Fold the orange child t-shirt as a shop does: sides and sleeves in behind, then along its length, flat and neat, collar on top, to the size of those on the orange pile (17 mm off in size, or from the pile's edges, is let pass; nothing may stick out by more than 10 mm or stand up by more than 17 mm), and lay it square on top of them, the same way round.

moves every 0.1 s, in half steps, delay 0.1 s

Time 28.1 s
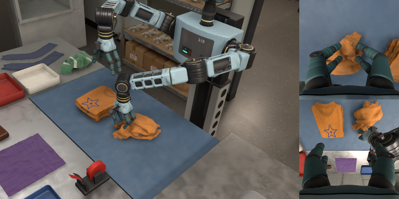C537 R463662518500600500571500429112t519434631i519566631m481566631r481434631e476619593 L483726498500600500420500560036t519526631i519474631m481474631r481526631e557652499

L496502500500522500500t500503500i500497500m500497500r500503500
L496502500498522501500t500508500i500492500m500492500r500508500
L496502500498520501500t500502500i500497500m500497500r500503500
L496504500501520502500t500507500i500493500m500493500r500507500
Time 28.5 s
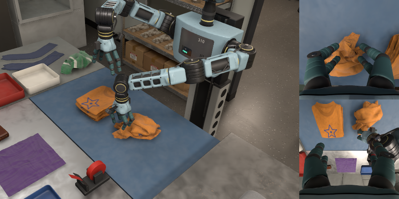C537 R463662518500600500571500429112t519434631i519566631m481566631r481434631e476619593 L481727498500600500428500569047t519532631i519468631m481469631r481532631e556654501

L497502502501518502500t500502500i500497500m500497500r500503500
L498502501500514500500t500505500i500494500m500494500r500506500
L498500501498512501500i500496500r500504500
Lt500503500
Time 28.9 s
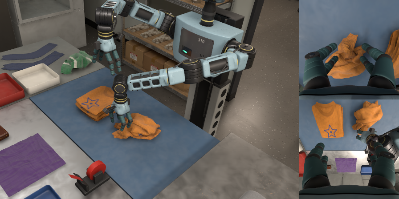C537 R463662518500600500571500429112t519434631i519566631m481566631r481434631e476619593 L480728498500600500436500577058t519537631i519463631m481463631r481537631e555655504

hold
hold
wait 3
L507498500
hold
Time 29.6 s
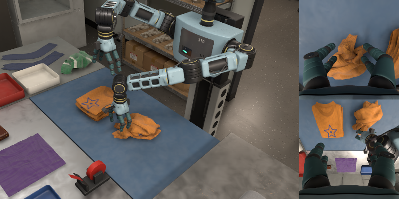C537 R463662518500600500571500429112t519434631i519566631m481566631r481434631e476619593 L479728498500600500438500579063t519540631i519460631m481460631r481540631e554656505

hold
L506498501
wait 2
L506506501
L506514501
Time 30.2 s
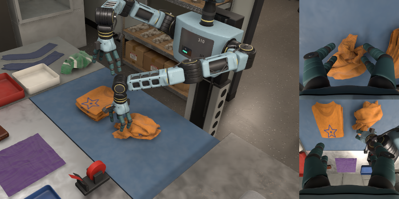C537 R463662518500600500571500429112t519434631i519566631m481566631r481434631e476619593 L480728498500600500438500579063t519540631i519460631m481460631r481540631e555656504

L506526501
L506536501
L506546501
L504548502
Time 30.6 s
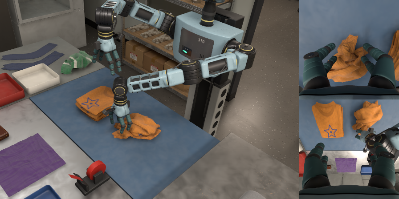C537 R463662518500600500571500429112t519434631i519566631m481566631r481434631e476619593 L480732498500600500438500579063t519540631i519460631m481460631r481540631e554658506

L504534500500500500500
hold
hold
hold
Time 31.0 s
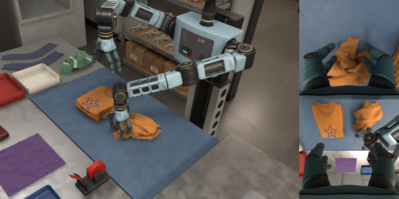C537 R463662518500600500571500429112t519434631i519566631m481566631r481434631e476619593 L479738498500600500438500579063t519540631i519460631m481460631r481540631e553664513

L507498500
hold
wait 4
R503500501 L506500501
R503510501e501514494 L506508501e499514506
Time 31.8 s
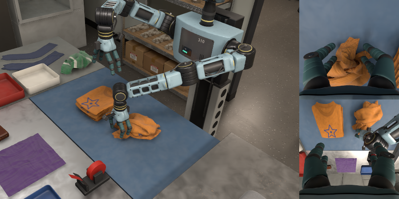C537 R463662518500600500571500429112t519434631i519566631m481566631r481434631e476619593 L479739498500600500438500579063t519540631i519460631m481460631r481540631e553665514

R503524501e501528494 L506522501e499528503
R504536500e501540494 L507534503e500538500
R504534500e501538494 L506534501e500536500
Le501522502
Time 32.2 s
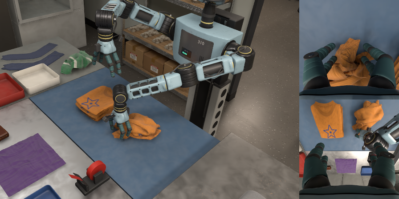C537 R463665518500600500571500429112t519434631i519566631m481566631r481434631e476623593 L479742498500600500438500579063t519540631i519460631m481460631r481540631e552668514

hold
R504500502
hold
hold
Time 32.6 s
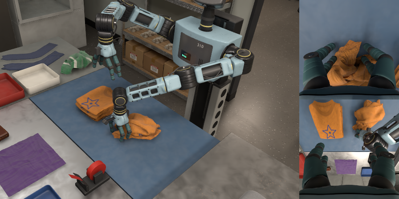C537 R463668518500600500571500429112t519434631i519566631m481566631r481434631e476626593 L479745498500600500438500579063t519540631i519460631m481460631r481540631e552671515

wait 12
Lt500498500i500502500m500502500r500498500
Lt500495500i500507500m500507500r500493500
Lt500498500i500502500m500502500r500498500
hold
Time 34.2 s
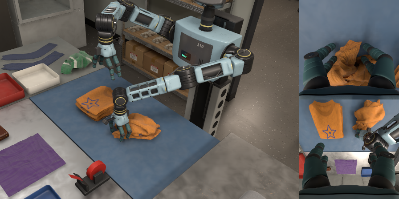C537 R463668518500600500571500429112t519434631i519566631m481566631r481434631e476626593 L479745498500600500438500579060t519538631i519462631m481462631r481538631e552671515

Lt500498500i500501500m500501500r500499500
Lt500495500i500508500m500508500r500492500
Lt500489499i500517498m500517498r500483498
Lt500485497i500524495m500524495r500476495
Li500518496m500518496r500482496
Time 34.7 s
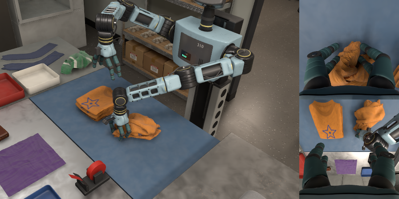C537 R463668518500600500571500429112t519434631i519566631m481566631r481434631e476626593 L479745498500600500438500579041t519530631i519473630m481472630r481527631e552671515

Lt500495499i500507498m500508498r500493498
Lt500505502i500493502m500493502r500507502
Lt500510502i500484503m500485503r500516503
Lt500510502i500484503m500484503r500516503
